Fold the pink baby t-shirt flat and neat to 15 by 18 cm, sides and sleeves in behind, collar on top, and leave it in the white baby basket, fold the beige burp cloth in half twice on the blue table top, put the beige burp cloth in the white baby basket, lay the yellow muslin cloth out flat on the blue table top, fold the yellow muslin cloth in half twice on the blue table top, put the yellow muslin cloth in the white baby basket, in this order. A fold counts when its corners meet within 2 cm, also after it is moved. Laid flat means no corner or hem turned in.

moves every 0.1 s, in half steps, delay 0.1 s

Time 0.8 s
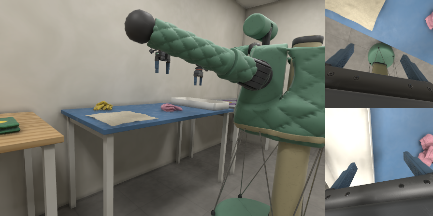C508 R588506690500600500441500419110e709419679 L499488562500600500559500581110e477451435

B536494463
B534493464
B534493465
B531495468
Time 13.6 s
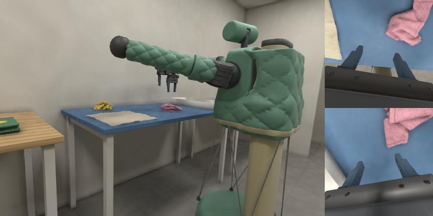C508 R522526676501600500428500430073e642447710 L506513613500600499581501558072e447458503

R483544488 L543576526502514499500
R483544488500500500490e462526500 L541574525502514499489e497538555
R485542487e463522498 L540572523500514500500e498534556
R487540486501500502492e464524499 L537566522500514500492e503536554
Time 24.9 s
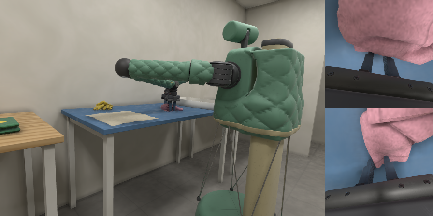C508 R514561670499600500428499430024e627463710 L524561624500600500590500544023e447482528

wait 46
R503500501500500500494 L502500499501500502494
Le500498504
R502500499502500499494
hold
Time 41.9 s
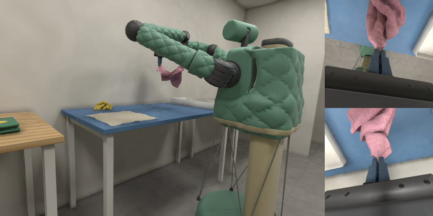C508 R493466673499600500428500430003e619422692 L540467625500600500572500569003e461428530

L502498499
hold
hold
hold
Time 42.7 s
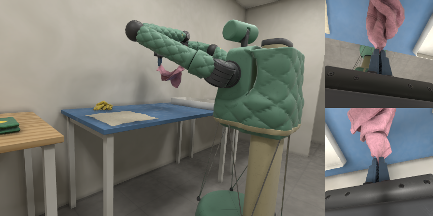C508 R493466673499600500428500430003e619422692 L540467625500600500572500569003e461428530

R494496510 L509496491
R487498515 L514496487500498500500
R482498518 L516496483
R478498519500498500500 L518496482
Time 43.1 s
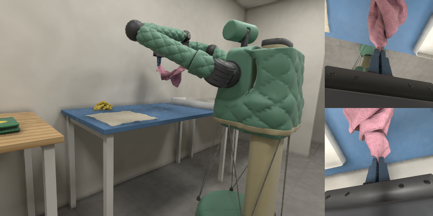C508 R490466677500600500428500430003e616424692 L543466623500600500571500570003e461427529

R481498520 L516498483
R487498515500500500500 L514498487
R492496511 L511496490
Re479506492 L508496494
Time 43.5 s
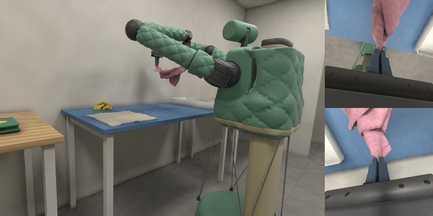C508 R486467680500600500429500430003e612425691 L545466620500600500571500570003e462427528

hold
hold
hold
hold
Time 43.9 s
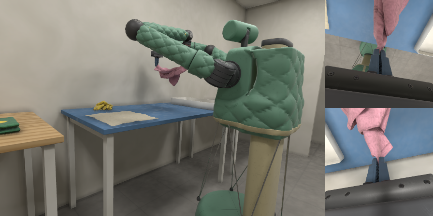C508 R486466680500600500429500430003e612424690 L545466620500600500571500570003e462427528

hold
hold
hold
hold
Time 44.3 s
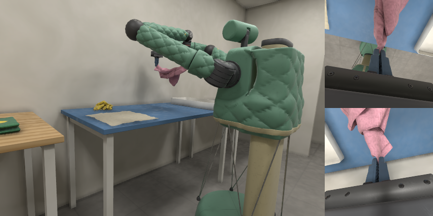C508 R486467680500600500429500430003e612424690 L545466620500600500571500570003e462427528

hold
R504494498 L502502504
R505490496 L502508508504498503500
R506484490499500498500 L500516513509498505500e497508504
R510478484 L498522519512500507500
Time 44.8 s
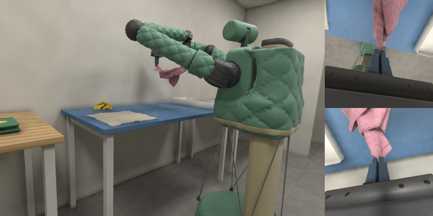C508 R486466680500600500429500430003e612424690 L545468621499600502571500571003e462427529

R510470480499500498500 L497528526515500508500
R512466479497500499500 L496536533518500509500
R513464476 L494542538521500512500
R517462474497500499500 L492546539522500514500
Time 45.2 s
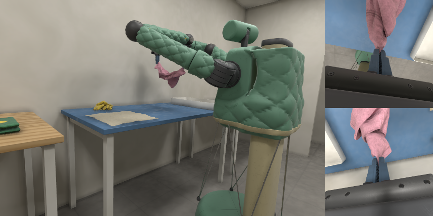C508 R488459676501600498429500430003e613421689 L543476628492599514571496570003e461429531

R516460473496500497500e490488487 L491548542524500513500e494520516
R517456470 L492550544525500515500
R517456470498500496500 L492550544525500515500
R518458472 L492552544524500513500
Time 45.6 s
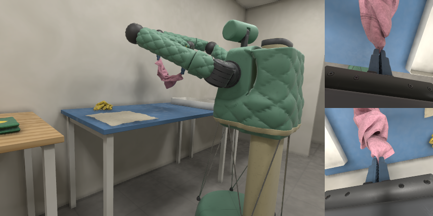C508 R492450669503600497429500430003e614416686 L541489638480592533572491569003e461432535

R516460473496500497500 L491550542524500513500
R516460473 L493546541524500513500
R514462473497500499500 L495542536521500512500
R513466476499500498500e487490486 L494538534519500511500
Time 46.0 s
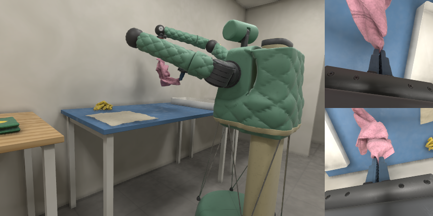C508 R494443664505600495429500430003e615413684 L539498647473585546573487567003e460438540

R511472481499500498500 L496532529516500510500
R510476484499500498500 L497526521515500508500e496522515
R507482488 L499516516510500506500
R505488491 L500508509505500502500
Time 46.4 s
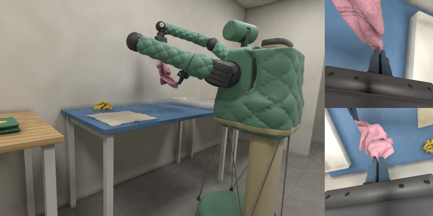C508 R496437660506600494429500430003e615410682 L537506652467577555574484565003e460441544

R505492496 L502504504503500501500
hold
hold
hold
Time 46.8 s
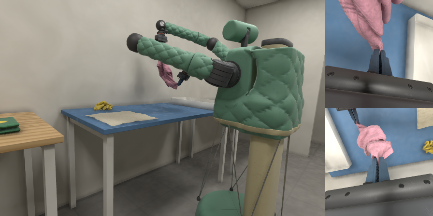C508 R496436659506600494429500430003e615410682 L537507653467575557574484565003e460441545

hold
hold
hold
hold
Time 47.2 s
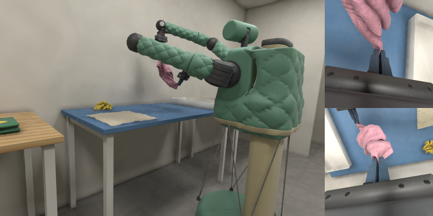C508 R496437659506600494429500430003e615410682 L537507653467575557574484565003e460441545

hold
hold
hold
hold
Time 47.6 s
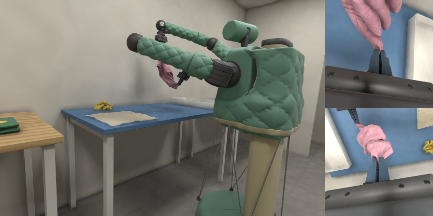C508 R496437659506600494429500430003e615410682 L537507653467575557574484565003e460441545

hold
hold
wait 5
L500498500500500500510
L497498504500500500524
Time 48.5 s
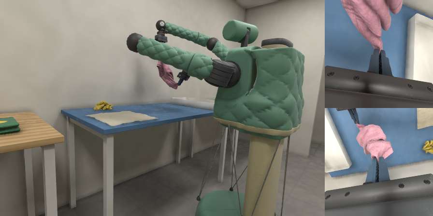C508 R496437659506600494429500430003e615410682 L537507654467575557574484565003e460441545

L496500506
L496500506500500500535
L495502504
L496502502500500500506
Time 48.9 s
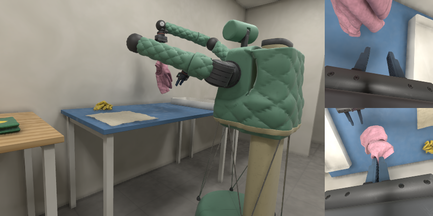C508 R496437659506600494429500430003e615410682 L535507655467576557574484565040e460442545

L498502492
L499502480500500500505
L501504464
L499506452501500502505
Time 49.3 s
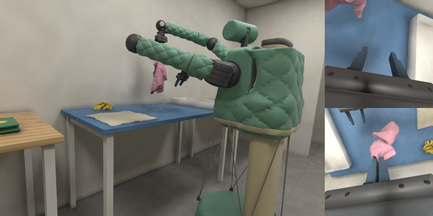C508 R496437659506600494429500430003e615410682 L535509651467576556574484565051e459443542

L495506443
L496506440500500500503
L498504444
L499504447e485510459
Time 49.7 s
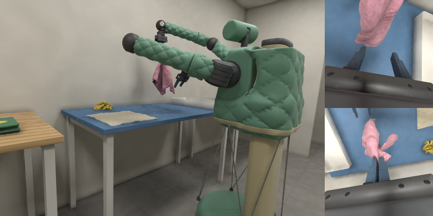C508 R496436659506600494429500430003e615410682 L534510638467575557574484565059e455445532

L499504461e489506468
L501502473
L503500488
hold
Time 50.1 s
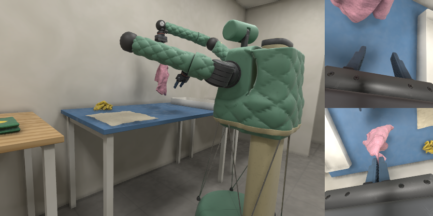C508 R496436659506600494429500430003e615410682 L533511632467575557574484565059e454444527

L503498501
hold
hold
hold
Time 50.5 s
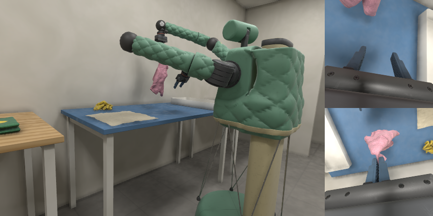C508 R496437659506600494429500430003e615410682 L533511632467575557574484565059e454444527

hold
hold
hold
hold
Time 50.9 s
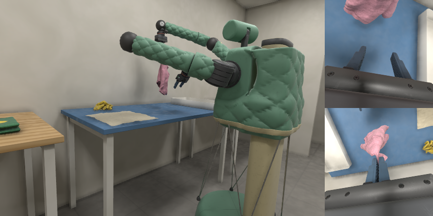C508 R496437659506600494429500430003e615410682 L533511632467575557574484565059e454444527

hold
hold
hold
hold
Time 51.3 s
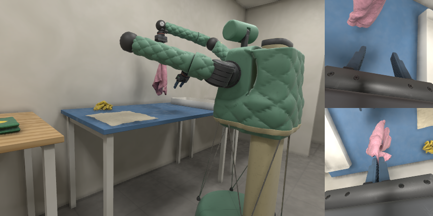C508 R496437659506600494429500430003e615410682 L533511632467575557574484565059e454444527

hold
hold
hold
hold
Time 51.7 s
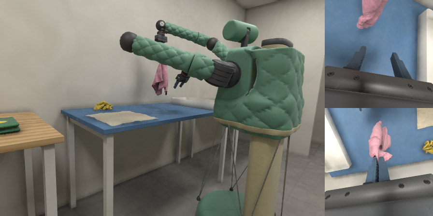C508 R496437659506600494429500430003e615410682 L533511632467575557574484565059e454444527

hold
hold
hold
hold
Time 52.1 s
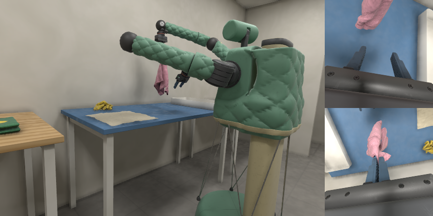C508 R496437659506600494429500430003e615410682 L533511632467575557574484565059e454444527

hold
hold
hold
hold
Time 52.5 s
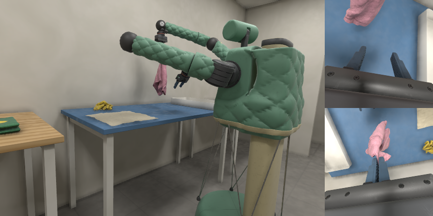C508 R496437659506600494429500430003e615410682 L533511632467575557574484565059e454444527

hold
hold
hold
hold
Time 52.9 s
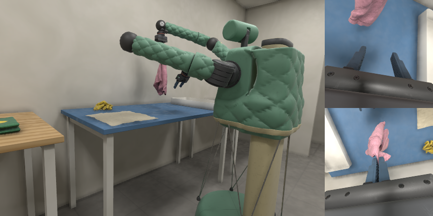C508 R496437659506600494429500430003e615410682 L533511632467575557574484565059e454444527

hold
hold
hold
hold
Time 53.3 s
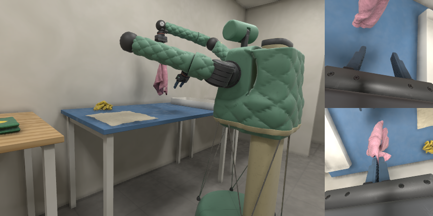C508 R496437659506600494429500430003e615410682 L533511632467575557574484565059e454444527

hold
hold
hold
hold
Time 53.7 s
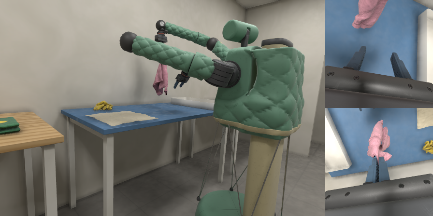C508 R496437659506600494429500430003e615410682 L533511632467575557574484565059e454444527

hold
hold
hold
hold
